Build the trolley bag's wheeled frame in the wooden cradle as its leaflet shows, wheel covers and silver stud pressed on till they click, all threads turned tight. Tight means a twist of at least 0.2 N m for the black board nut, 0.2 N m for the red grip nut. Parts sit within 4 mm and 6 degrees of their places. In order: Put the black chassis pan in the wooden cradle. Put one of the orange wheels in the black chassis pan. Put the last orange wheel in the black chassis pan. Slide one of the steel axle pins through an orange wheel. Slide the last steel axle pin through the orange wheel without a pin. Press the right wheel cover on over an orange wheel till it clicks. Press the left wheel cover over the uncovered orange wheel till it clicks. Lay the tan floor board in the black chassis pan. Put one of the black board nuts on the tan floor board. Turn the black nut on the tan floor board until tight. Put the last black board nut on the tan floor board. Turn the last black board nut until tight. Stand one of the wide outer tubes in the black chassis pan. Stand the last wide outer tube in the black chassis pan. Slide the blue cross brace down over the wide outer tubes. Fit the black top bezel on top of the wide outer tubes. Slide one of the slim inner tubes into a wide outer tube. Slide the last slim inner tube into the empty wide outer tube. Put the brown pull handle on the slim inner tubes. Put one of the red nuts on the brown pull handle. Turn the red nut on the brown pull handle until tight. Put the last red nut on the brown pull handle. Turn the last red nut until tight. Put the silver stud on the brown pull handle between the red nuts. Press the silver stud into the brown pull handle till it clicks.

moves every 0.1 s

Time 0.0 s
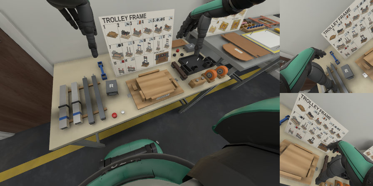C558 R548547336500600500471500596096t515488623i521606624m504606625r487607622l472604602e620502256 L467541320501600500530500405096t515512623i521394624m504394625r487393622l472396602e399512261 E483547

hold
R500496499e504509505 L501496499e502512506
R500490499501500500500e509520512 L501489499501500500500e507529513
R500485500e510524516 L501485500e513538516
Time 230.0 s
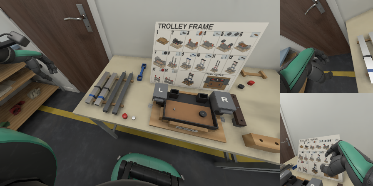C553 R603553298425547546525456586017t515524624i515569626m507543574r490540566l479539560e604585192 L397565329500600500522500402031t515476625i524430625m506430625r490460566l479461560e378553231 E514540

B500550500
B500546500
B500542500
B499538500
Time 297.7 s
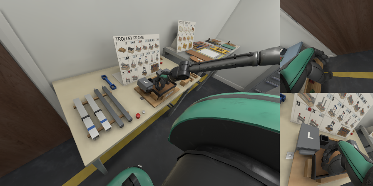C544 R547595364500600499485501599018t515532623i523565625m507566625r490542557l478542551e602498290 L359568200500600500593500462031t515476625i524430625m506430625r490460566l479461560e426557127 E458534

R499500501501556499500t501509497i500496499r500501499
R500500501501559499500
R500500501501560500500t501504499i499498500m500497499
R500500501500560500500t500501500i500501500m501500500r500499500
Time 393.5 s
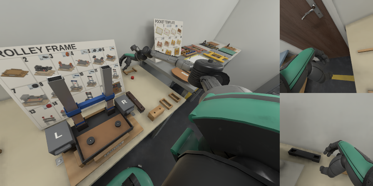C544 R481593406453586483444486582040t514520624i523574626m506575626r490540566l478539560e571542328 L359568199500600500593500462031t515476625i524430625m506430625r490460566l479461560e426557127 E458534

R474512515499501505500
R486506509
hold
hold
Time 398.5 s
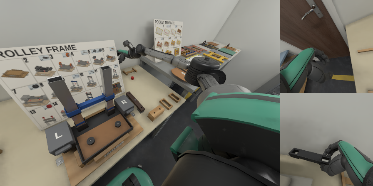C544 R470582403446583486449481584024t516527624i523566625m505566624r490544556l478542551e567541329 L359569200500600500593500462031t515476625i524430625m506430625r490460566l479461560e426557127 E458534

R507443491502504504500t502521493i499489497e523478493
R507443491502505504500
R507443491502505504500
R506442491502504503500
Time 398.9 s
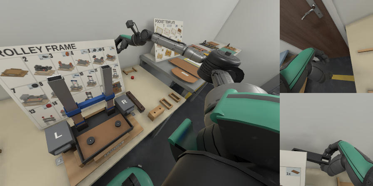C544 R473559399441580493457475587024t516527624i523566625m505566624r490544556l478542551e576532326 L359568199500600500593500462031t515476625i524430625m506430625r490460566l479461560e426557127 E458534

R506443491502504503500
R507443490501504503500
R507445487501503503500
R508449479e511490494
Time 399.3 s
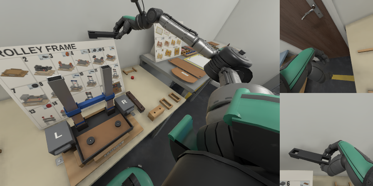C544 R476536395437578498462472588024t516527624i523566625m505566624r490544556l478542551e580529324 L359568199500600500593500462031t515476625i524430625m506430625r490460566l479461560e426557127 E458534

R508455469e513491492
R509464459499497499500t502520494m500492498e515495490
R509475451498494497500e515498490
R508484447497493495500
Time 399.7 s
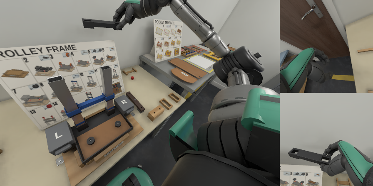C544 R479524378439579494458474587024t516527624i523566625m506566625r490544556l478542551e586527321 L359569200500600500593500462031t515476625i524430625m506430625r490460566l479461560e426557127 E458534

R507488445497492495500
R507491445497491494500t502519494i499490497m500493497
R507492445496491494500
R506493451496492495500
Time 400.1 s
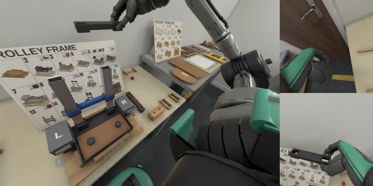C544 R482520356446583485447481583024t516527624i523566625m506566624r490544556l478542551e591528317 L359569200500600500593500462031t515476625i524430625m506430625r490460566l479461560e426557127 E458534

R505494461497494496500t502520494i499489497m500492498
R503496476498496497500t502521493
R501498489m500492497
R500500497
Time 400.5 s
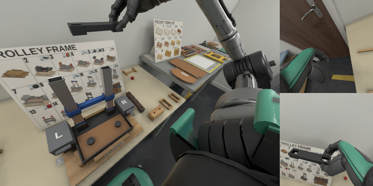C544 R483519348450584481443484581024t516527624i524566625m506566625r490544556l478542551e592528316 L359569200500600500593500462031t515476625i524430625m506430625r490460566l479461560e426557127 E458534

hold
Rt502520494
hold
B496505500
B488512500
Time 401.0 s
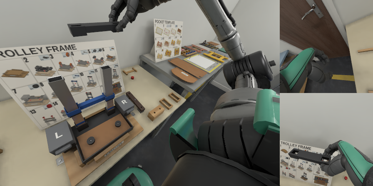C544 R483519348450584480443485581024t516527624i524566625m506566624r490544556l478542551e592527316 L359568199500600500593500462031t515476625i524430625m506430625r490460566l479461560e426556127 E458534

B479521499
B472528499
B468534498
B466536498
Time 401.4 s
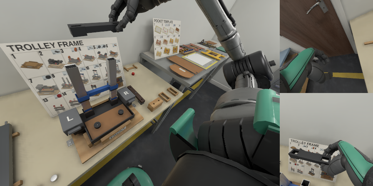C544 R483519348450584481443484580024t516527624i524566625m506566624r490544556l478542551e592528319 L359569200500600500593500462031t515476625i524430625m506430625r490460566l479461560e426557130 E458534

B467534498
R500500501 B470530499
B476524499
B484516500
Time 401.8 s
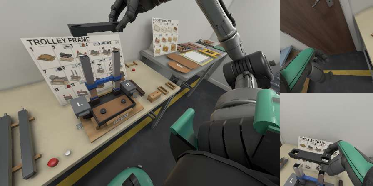C544 R483518348450584481443484580024t516527624i524566625m506566624r490544556l478542551e592528318 L359569200500600500593500462031t515476625i524430625m506430625r490460566l479461560e426557129 E458534

B493507500
hold
hold
hold
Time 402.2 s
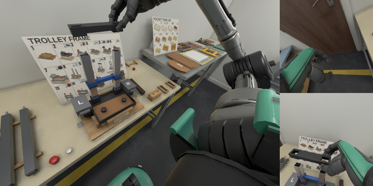C544 R483519348450584481443484581024t516527624i524566625m506566624r490544556l478542551e592527315 L359569200500600500593500462031t515476625i524430625m506430625r490460566l479461560e426557126 E458534

hold
hold
Rt503520493m500493498
hold
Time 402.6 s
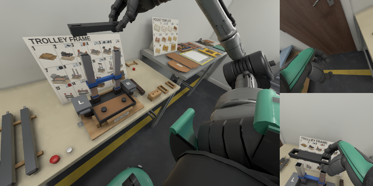C544 R483519348450584481443484580024t516527624i524566625m506566625r490544556l478542551e592528316 L359569200500600500593500462031t515476625i524430625m506430625r490460566l479461560e426557127 E458534

hold
Rt503521493i498488496m499492498
hold
R500506500499499501500t502522492i498487496m499491497
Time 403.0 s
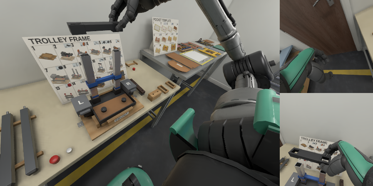C544 R483519348450584481443484580024t517527624i523566625m506566625r490544556l478542551e592528316 L359569200500600500593500462031t515476625i524430625m506430625r490460566l479461560e426557127 E458534

R501517500496498502500
R501525501495498503500t502521493i499488496m500492497
R501525501496498503500
R501522500497499502500t502520494i499489497m500493498
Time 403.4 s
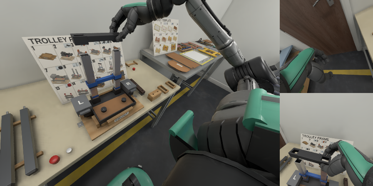C544 R483528348447581475441486579024t516527624i523566625m506566625r490544556l478542551e595531314 L359569200500600500593500462031t515476625i524430625m506430625r490460566l479461560e426557127 E458534

R501519499
R500513500
R500506500t502519494m500494498
Rt502518495
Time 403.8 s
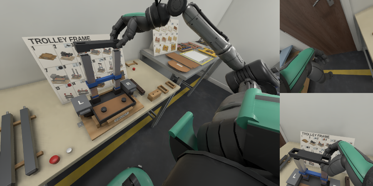C544 R483533348447581474441487580024t516527624i523566625m506566625r490544556l478542551e597532312 L359569200500600500593500462031t515476625i524430625m506430625r490460566l479461560e426557127 E458534

Ri499490497
Rt501518495
R500500500
R500502500501498501500
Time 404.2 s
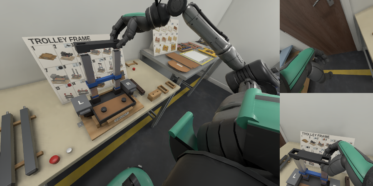C544 R483533348447581474441487580024t516527624i524566625m506566625r490544556l478542551e597532312 L359569200500600500593500462031t515476625i524430625m506430625r490460566l479461560e426557127 E458534

R500505500501497501500
R501507500
R501507500501499501500
R500508500
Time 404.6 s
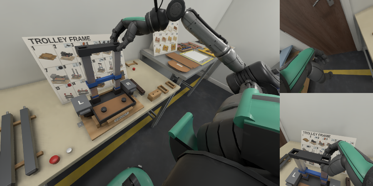C544 R483535348447581474439485578024t516527624i524566625m506566625r490544556l478542551e598533311 L359569200500600500593500462031t515476625i524430625m506430625r490460566l479461560e426557127 E458534

R500508500
R500506500
hold
hold
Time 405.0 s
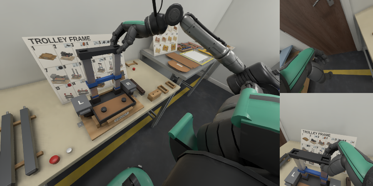C544 R483538348447581474439485578024t516527624i524566625m506566625r490544556l478542551e598533311 L359569200500600500593500462031t515476625i524430625m506430625r490460566l479461560e426557127 E458534

hold
R500503500499500500500
R500507500499501499500
hold
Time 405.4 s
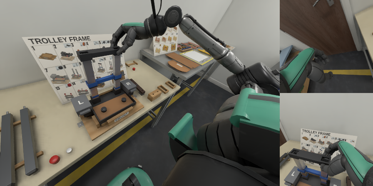C544 R483540348447581474439486578024t516527624i524566625m506566625r490544556l478542551e599533311 L359569200500600500593500462031t515476625i524430625m506430625r491460566l479461560e426557127 E458534

R500502499
Rt503519494
hold
hold
Rt501510498i499495499m500497499
